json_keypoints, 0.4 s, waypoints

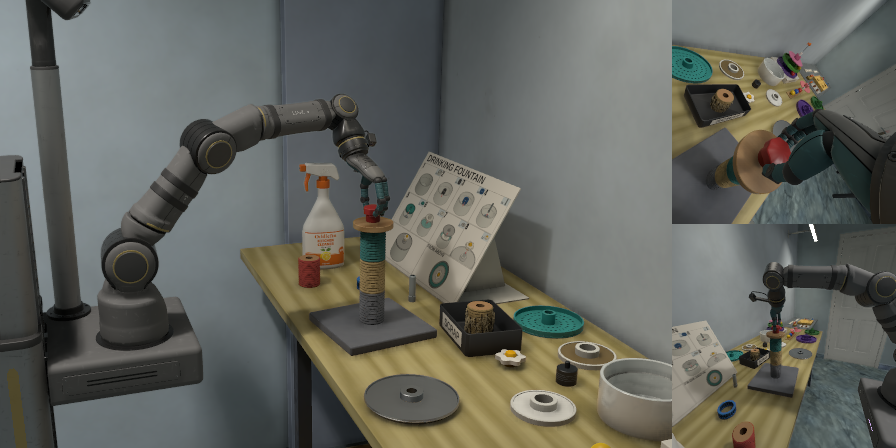R 560 -6 274, 0 0 -100, 25 -97 0, 34, tips 14 16 105, 18 62 106, 3 61 105. Base. Camera -48 -1522 722, 31 91 -28, 94 -33 0
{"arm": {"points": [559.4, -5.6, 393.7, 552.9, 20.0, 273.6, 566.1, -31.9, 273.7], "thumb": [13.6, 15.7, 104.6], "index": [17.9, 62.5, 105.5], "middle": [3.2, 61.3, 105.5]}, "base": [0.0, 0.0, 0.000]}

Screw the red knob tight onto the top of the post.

{"arm": {"points": [558.5, -6.2, 393.9, 531.7, 8.4, 273.9, 585.1, -21.4, 274.0], "thumb": [13.2, 11.2, 104.6], "index": [17.8, 66.5, 105.6], "middle": [3.3, 66.2, 105.4]}, "base": [0.1, 0.0, 0.000]}
